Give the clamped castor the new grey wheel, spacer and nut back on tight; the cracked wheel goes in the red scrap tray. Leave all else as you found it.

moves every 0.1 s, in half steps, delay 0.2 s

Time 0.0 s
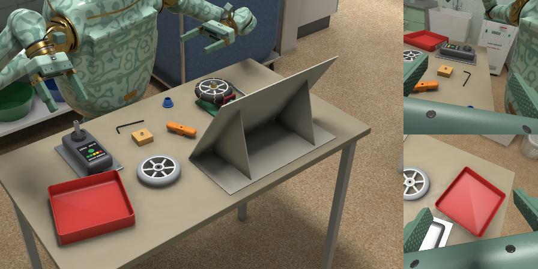C537 R420680516547573451462466414110e341690540 L490697629424507435435503576110e520723729

hold
E509501
E531502
E563504
E597506
E626508
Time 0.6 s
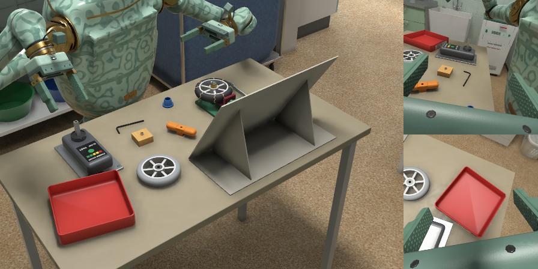C537 R420680516547573451462466414110e341690540 L490697629424507435435503576110e520723729

E645509
E651509
E644509
E624508
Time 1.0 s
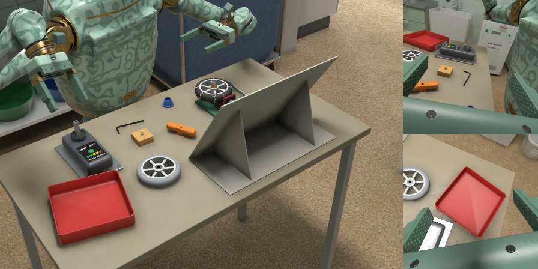C537 R420680516547573450462466414110e341690540 L490697629424507435435503576110e520723729

E594506
E557504
hold
hold
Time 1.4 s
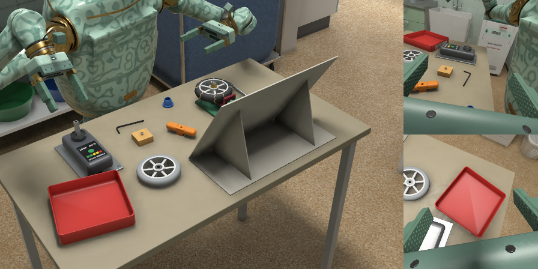C537 R420680517547573450462466414110e341690540 L490697629424507435435503576110e520723729

hold
hold
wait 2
R499502498499494498460 L498488501503500497460
R499506496499490498460 L497476499506500493460
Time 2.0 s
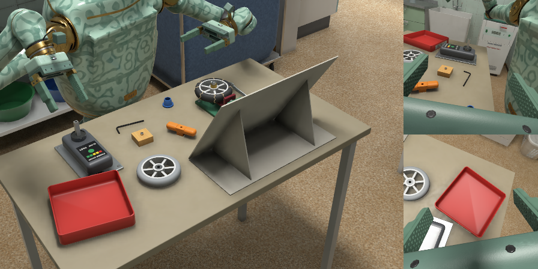C537 R420680517547573450462466414110e341690540 L490697629424507435435503576110e520723729

R504516501503482497460 L504472499510494488471
R516528509506478498470 L512476498513486484500
R537542527510480498500 L523486498515478484500
R559552545514484503500 L527492499518474485500
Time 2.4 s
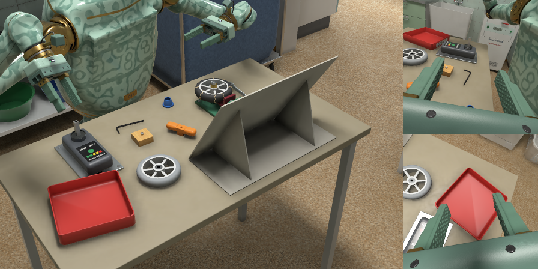C537 R421682516553572456470468410044e344698541 L490693628427515434433503574060e524716729

R569552554517490505500 L529498498518472485500
R568546558515494507500 L529502498516474486500
R555538550515500505500e507434485 L523504500514478491500
R542526538511502502500e535490479 L518504502511484494500
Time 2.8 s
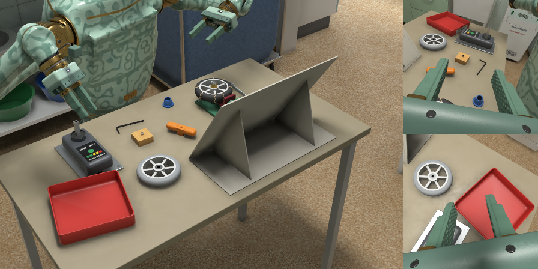C537 R433693525555578469480476405040e344690539 L496692628443532425421503561060e527706734

R539518531509500501500e558528472 L515504499509486495500
R536516527507498502500e559528476 L515504499509488495500
R534516528507500502500 L513504500509488495500
R547518540510502503500 L518506502511484494500
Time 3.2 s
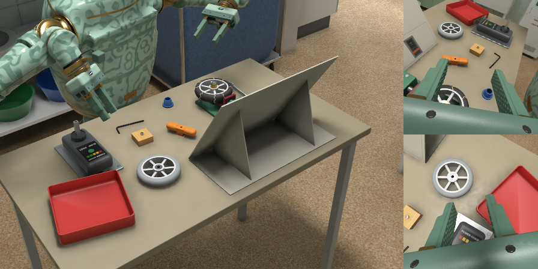C537 R441698532553581474480482404040e350690535 L500693627453540421415502553060e527703736

R568524558514504503500 L526510501516476492500
R585520569516504503500 L535512502521470492500
R590512571515504501500 L535514502521468492500
R582494566511506496500 L533516503521468494500
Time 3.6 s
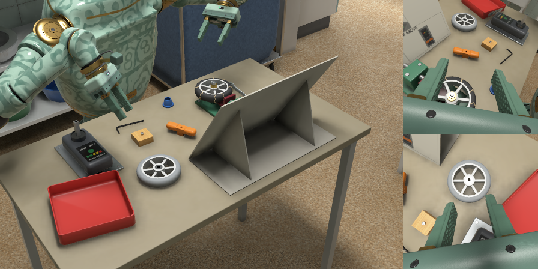C537 R454703542550584481479490403040e373695529 L505695627467550420408502539060e528697736

R571474555509506488500e596494499 L533516503521468494500
R554464538505504485500e567494503 L536516504522468496500
R533464520502502487500e539492503 L536518504523468498500
R514474508 L534520505521468499500
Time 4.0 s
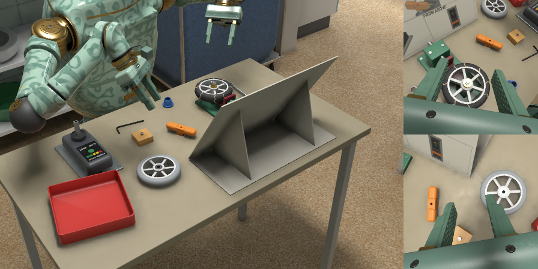C537 R470701555553583485475499403040e393694528 L512698628488564424402502518060e531694733

L532520505521468499500
L534522505522470501500
L534524505522470503500
L532526505523468504500
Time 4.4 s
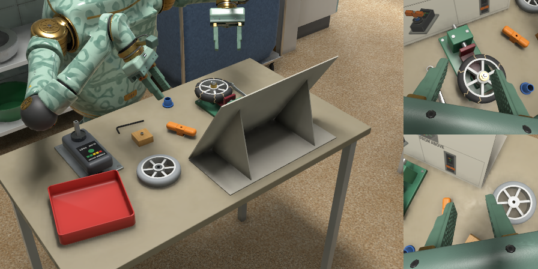C537 R473697557557581485474500403040e395693528 L520703629504575434400501495060e534692727

L532528505523468504500
L531530504524470506500
L531532504522470507500
L531536504522470509500
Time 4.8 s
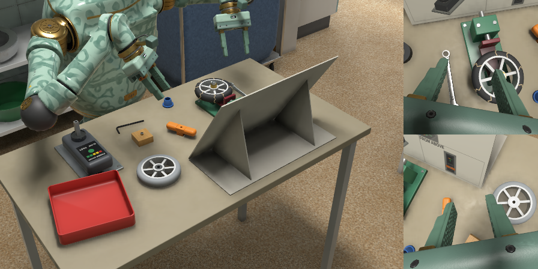C537 R473697556557581485474500403040e395693528 L527709630515585449404501473060e537691720

L529540504523470511500
L529544502521474511500
L525550499519478510500
L518548496514486508500
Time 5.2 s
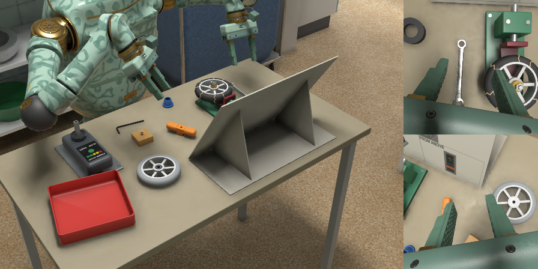C537 R473697556557581485474500403040e395693528 L533716630517593467412500453060e539691714

L511538494508494505500
L503522497
L500510500
hold
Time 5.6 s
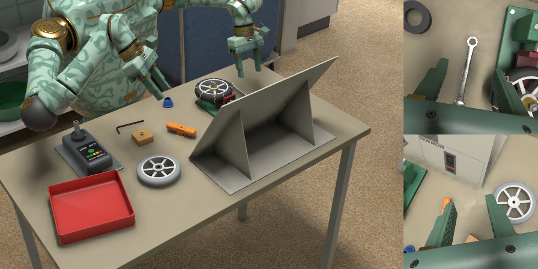C537 R473697556557581485474500403040e395693528 L537726629515596477416500445060e539693710

L500498500
L500498500500500500466
L498506501
L496522501
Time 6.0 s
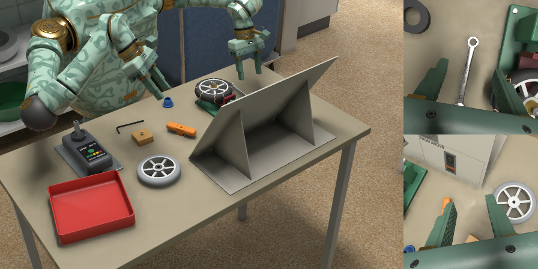C537 R473697556557581485474500403040e395693528 L537726629515596477416500446060e539693710

L496542501
L496562501
L497566503
L499558503501500497500
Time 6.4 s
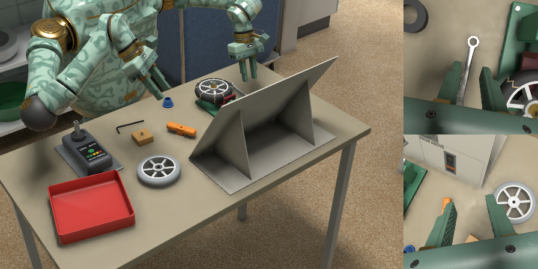C537 R473697556557581485474500403040e395693528 L537733629514596477416500446026e538697712

L498544501
L498532501500500500500
L498520501
L501512502
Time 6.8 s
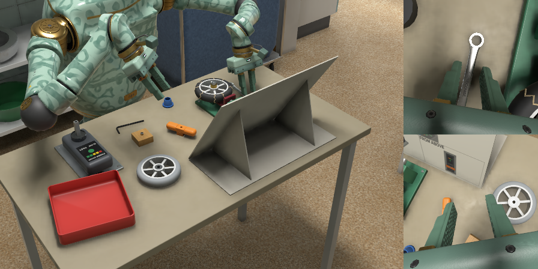C537 R473697556557581485474500403040e395693528 L536744629515596478416501446026e537702713

L500506500
hold
hold
hold
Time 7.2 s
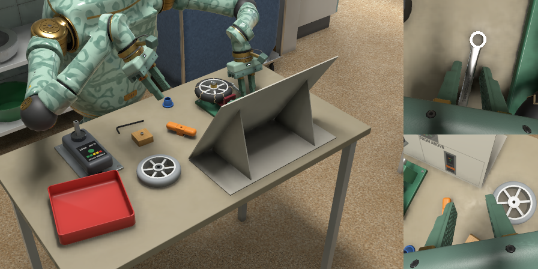C537 R473697556557581485474500403040e395693528 L536747629515596478416500446026e536703713

hold
hold
L498498501
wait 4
L498502501
L498504501
L500506500
L501506502
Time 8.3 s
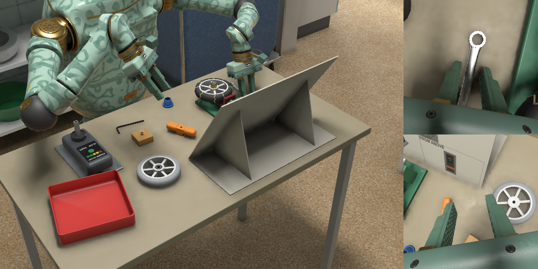C537 R473697556557581485474500403040e395693528 L536747629515596478416500446026e536703713

L499506503
L498504501
L498506501
L500498500
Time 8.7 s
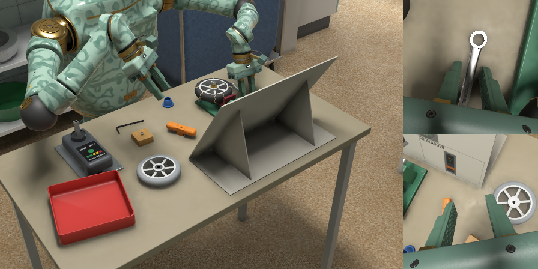C537 R473697557557581485474500403040e395693528 L536748629515596477416500445026e536703713

hold
hold
L498500501
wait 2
L498498501500500500474
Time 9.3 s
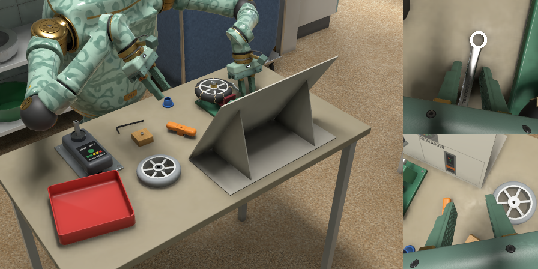C537 R473697556557581485474500403040e395693528 L536748629515596478416500446026e536703713

hold
hold
hold
hold
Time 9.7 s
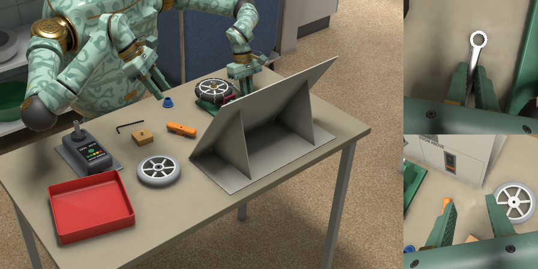C537 R473697556557581485474500403040e395693528 L536748629515596478416500446012e536703713

hold
L500488500
L500478500
L498464501
L498454501
L498444501
L497436499500502500500
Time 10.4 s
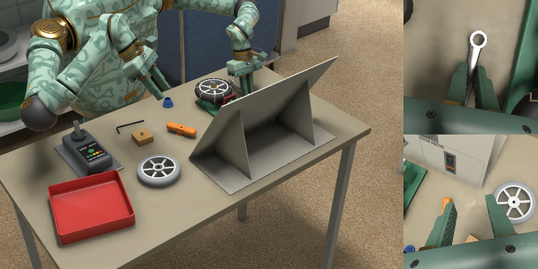C537 R473697556557581485474500403040e395693528 L536743629515596477416500446012e537700712

L492424495500504500500
L485412488500508500500
L479408482500514500500
L473414480500518500500
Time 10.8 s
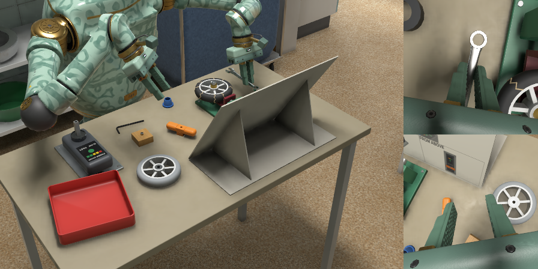C537 R473697556557581485474500403040e395693528 L535729629515596477415500447012e539693709

L470434477500520500500
L470456477500518500500
L477482483500514500500
L488502490500508500500
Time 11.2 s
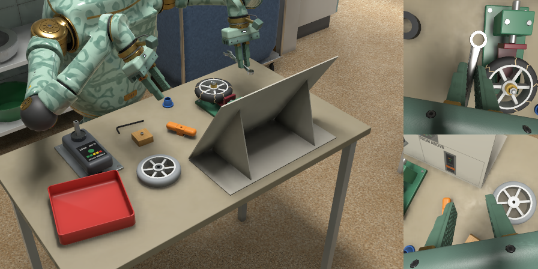C537 R473697556557581485474500403040e395693528 L530713624512596476409501459012e541685702

L495508498
hold
hold
hold
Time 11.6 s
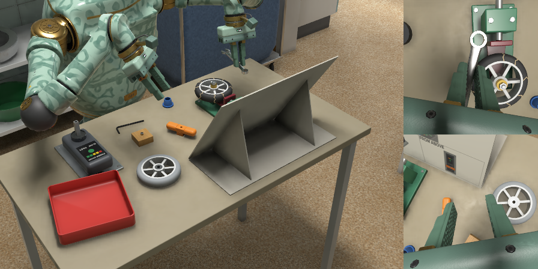C537 R473697556557581485474500403040e395693528 L527713622510596475407501463012e541685701

L497500486
L493502469
L486506445
L480510428498500501500
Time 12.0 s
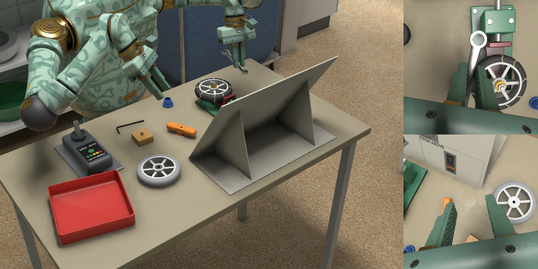C537 R473697557557581485474500403040e395693528 L527713620510596475407500463012e541685700

L477516415
L477520408
L478522416500498500500
L483526436
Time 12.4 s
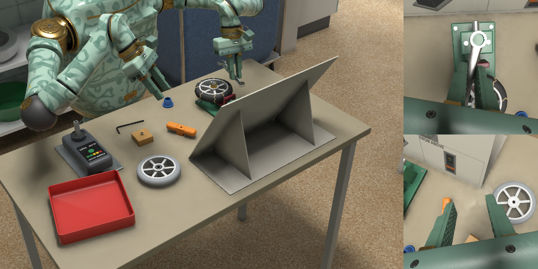C537 R473697556557581485474500403040e395693528 L523717602510596475407500463012e540686681

L491532465e490510474
L498536488
L497532499
L498524501
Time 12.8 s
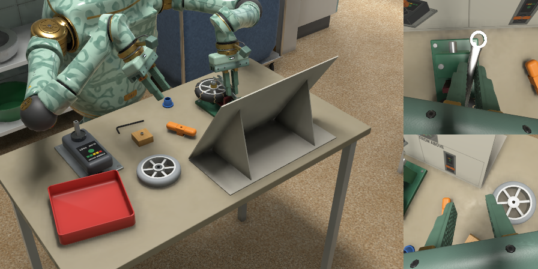C537 R473697556557581485474500403040e395693528 L521722593510596475407500462012e537688673

L498516501
L501510502
hold
hold
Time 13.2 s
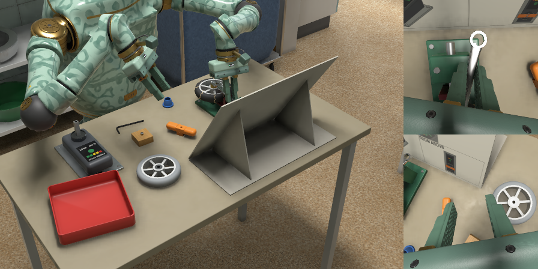C537 R473697556557581485474500403040e395693528 L521727593510596475407500462012e537691674

hold
L497498503
L494500507
L493500509
L491500512
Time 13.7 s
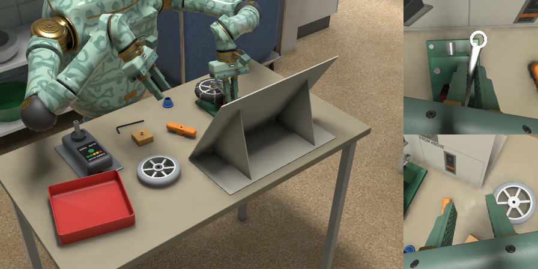C537 R473697556557581485474500403040e395693528 L520727594510596475407500462012e537691674

L491500512
L491500512
L491500510
L493500509
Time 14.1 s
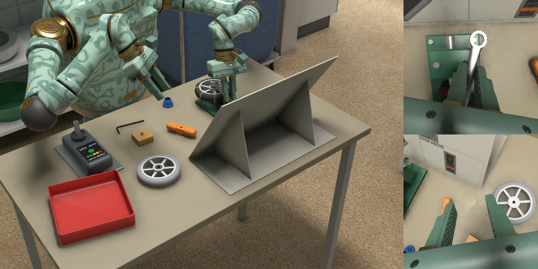C537 R473697556557581485474500403040e395693528 L519728595510596475407500462012e537692675

L491500512
L495498508
L495498504
hold
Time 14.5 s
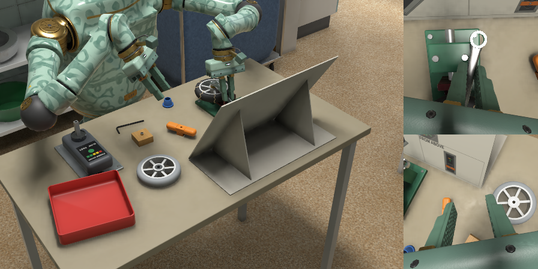C537 R473697556557581485474500403040e395693528 L518728597510596474407500462012e538692677

hold
hold
hold
L500500506501494502500
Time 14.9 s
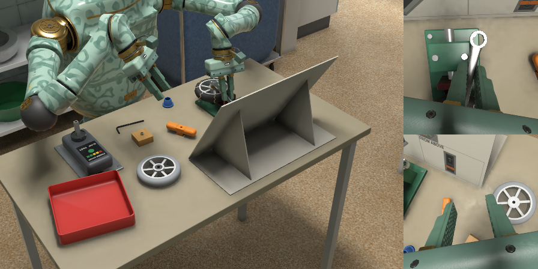C537 R473697556557581485474500403040e395693528 L518728597510596474407500463012e538692677

L505500509501490502500
L510500511501484502500
L514498514500478500500e505484509
L516500515502478499500e505482509
L514500514502482499500
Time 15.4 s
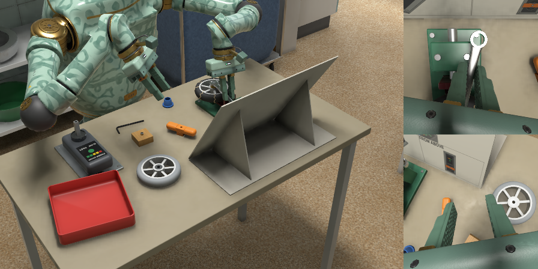C537 R473697556557581485474500403040e395693528 L519728598511596475410499457012e538691678

L510498511
L506498511503492501500
hold
hold
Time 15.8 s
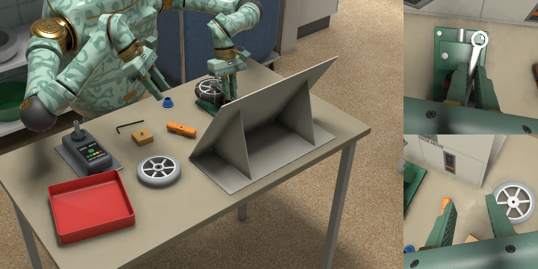C537 R473697556557581485474500403040e395693528 L520728599513596475413499451012e538690678

L508500510502490499500
L512500515502484499500
L518500519502476499500
L522500524502470499500e504488511
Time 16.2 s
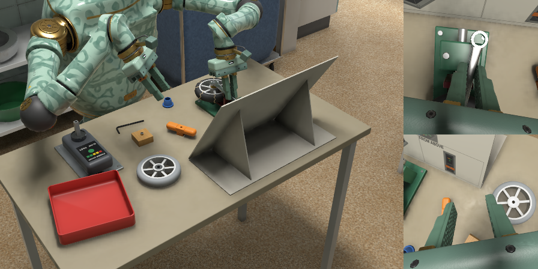C537 R473697556557581485474500403040e395693528 L521728599513596476414499448012e539690679

L525500529502464499500e507478514
L526500531503462501500e506480517
L525498533503460501500e505482515
L521498533503460501500e504480516
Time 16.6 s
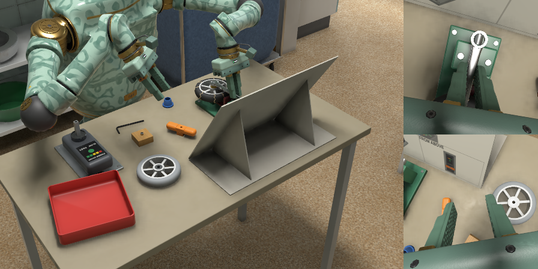C537 R473697556557581485474500403040e395693528 L526728602518596479426499432012e540688682

L515498531503466501500e503484514
L511498526502472499500
L507498519502480499500
L503498514503486501500
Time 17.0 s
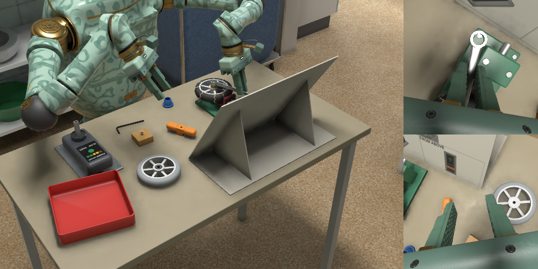C537 R473697556557581485474500403040e395693528 L530728608523596485446499416012e540685685

hold
hold
L496498501
hold
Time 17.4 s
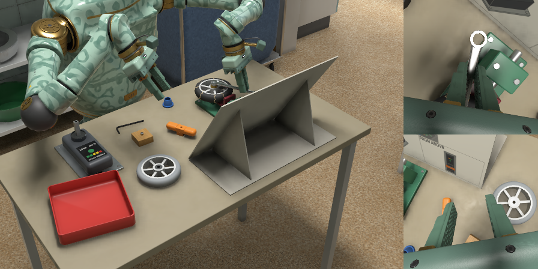C537 R473697556557581485474500403040e395693528 L532728610524596487453500412012e540685685

L498498501
L506496498
L518496496500502500500
L527496492
L527494492498502501500
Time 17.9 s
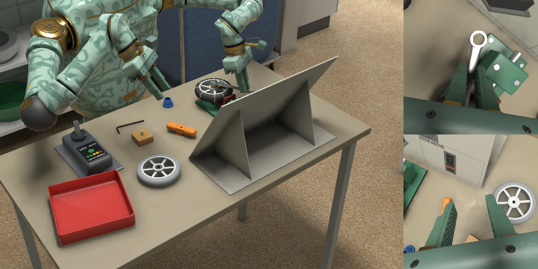C537 R473697556557581485474500403040e395693528 L533728610524596487452500412012e540684685

L517484494
L506476500
L500474513499508498500
L499480526500516500500
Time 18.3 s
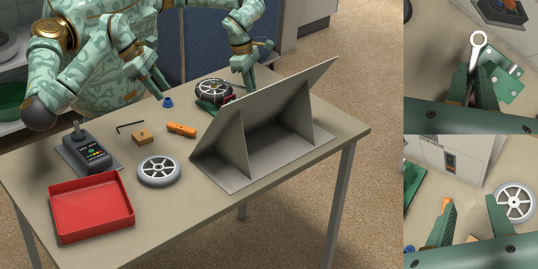C537 R473697556557581485474500403040e395693528 L537726608523596486452499413012e540684685

L497492539500526500500
L497504550500532500500
L497518556502536499500
L497530556502538499500
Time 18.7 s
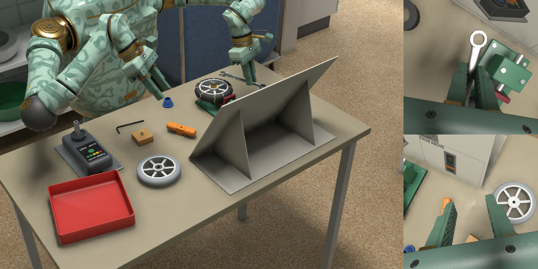C537 R473697556557581485474500403040e395693528 L537723614522596483440499420012e541682691

L496544555500536500500
L497556550501532502500
L499564537501522502500
L499566520500512500500
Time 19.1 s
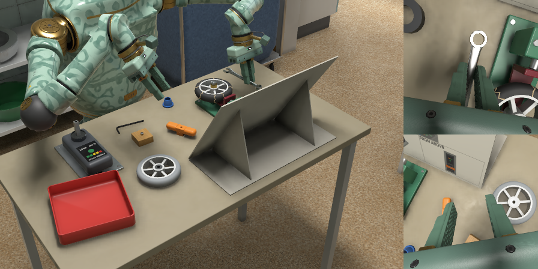C537 R473697556557581485474500403040e395693528 L536732627516596478420500441012e540687710

L498556507
L499540503500502500500
L498526501
L499518503
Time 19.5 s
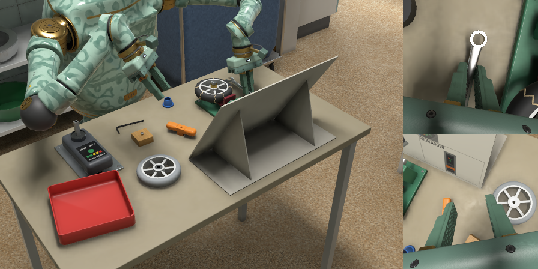C537 R473697556557581485474500403040e395693528 L536744629514596477416499445012e539692714

L500508500
L500502500
hold
hold
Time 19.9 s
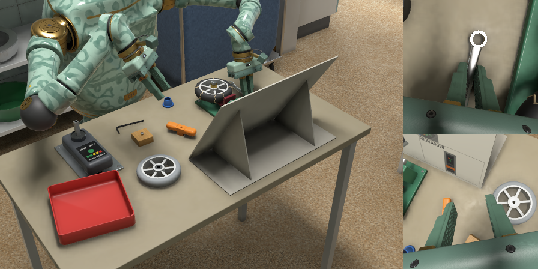C537 R473697556557581485474500403040e395693528 L536747629514596477416499445012e538694714

hold
L498502501
L498504501
L500506500
L500506500
L499506503
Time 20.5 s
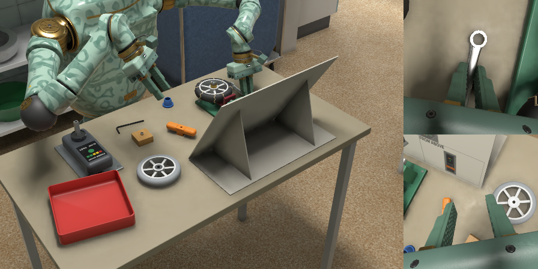C537 R473697556557581485474500403040e395693528 L536748629514596477416499446012e538694714

L500498500
hold
hold
hold
L499498503
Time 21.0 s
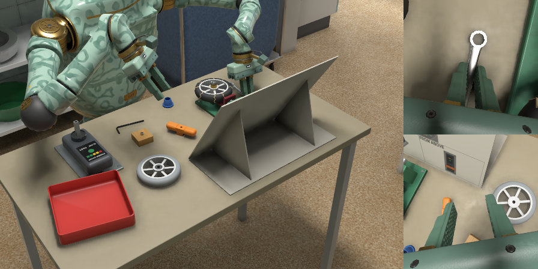C537 R473697556557581485474500403040e395693528 L536748629514596477416499446012e538694713

hold
L498500501500500500514
R503494509501500502500 L498500501
R509488520502500506500
R521488541502500510500
R532494565504500516500 L501498502
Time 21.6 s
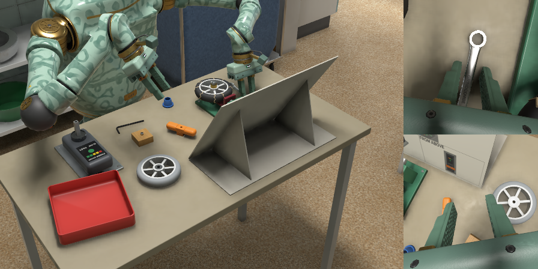C537 R474696558556582485474500403040e397691528 L536748629514596477416499446026e538694714

R541500583506500521500 L501492502
R545506594507500525500 L498482501
R546510598507500525500e606452546 L498468501
R547514600507500525500 L498456501499500498514
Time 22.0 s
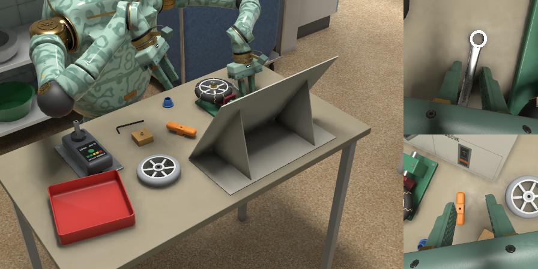C537 R481696571545588488474500403040e415678532 L536747629514596477416499445026e538693714

R548518597507498525500 L503442503
R548520597506500523500 L509430507497500499500
R546524598506500523500 L525420521492500496500
R546528598508500523500 L542414534488500491500
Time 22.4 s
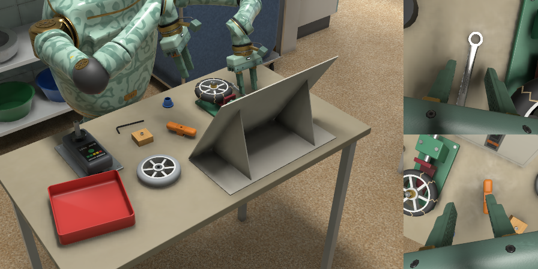C537 R490699589529595492474499403040e431672541 L536739630515596477416500445040e539690714

R546536596508498523500e574514586 L557418545483502489500
R544542591508498523500e566524589 L568428552480502486500
R538548580507500519500e553530581 L575440560479502484500
R530550564505500515500 L578450563477500485500
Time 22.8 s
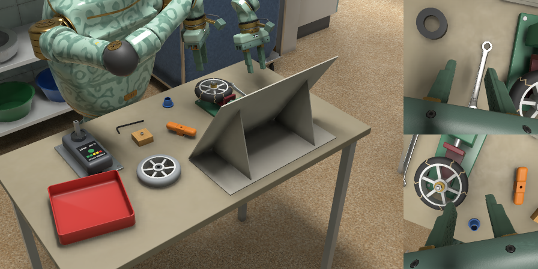C537 R501706611510599496474499403040e452671563 L546720637520592467416499446040e535683728

R519548540 L575464560477500485500
R509538520503500503500 L568478552480502486500
R502520506 L550492537485502488500
L530504525491500493500
